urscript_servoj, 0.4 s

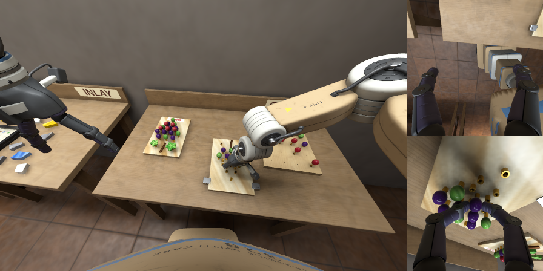R joints 99 12 -117 113 -64 -24 69, 396 -123 51, 36 5 -93, -47 87 -13, 16, tips 0 -16 145, 0 17 146. L joints 155 40 -116 128 -76 48 -97, 274 271 320, 0 0 -100, 0 -100 0, 126, tips 0 75 146, 0 -74 147. Torso joints 540. Base. Camera 98 1 558, 66 0 -75, -1 -100 0
servoj([1.7221, 0.2013, -2.0413, 1.9638, -1.1150, -0.4110, 1.2060]) # right
rq_move(222) # right
set_thumb([0.000, -0.016, 0.145]) # right
set_index([0.000, 0.017, 0.146]) # right
servoj([2.7022, 0.6946, -2.0175, 2.2259, -1.3286, 0.8450, -1.6998]) # left
rq_move(0) # left
set_thumb([0.000, 0.075, 0.146]) # left
set_index([0.000, -0.074, 0.147]) # left
set_torso([0.540])
set_base([0.000, 0.000, 0.0000])

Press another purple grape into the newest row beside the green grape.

servoj([1.7259, 0.2018, -2.0394, 1.9670, -1.1181, -0.4094, 1.2088]) # right
rq_move(207) # right
set_thumb([0.000, -0.020, 0.146]) # right
set_index([0.000, 0.021, 0.146]) # right
servoj([2.7014, 0.6948, -2.0176, 2.2267, -1.3280, 0.8444, -1.6991]) # left
set_base([0.000, 0.000, 0.0005])
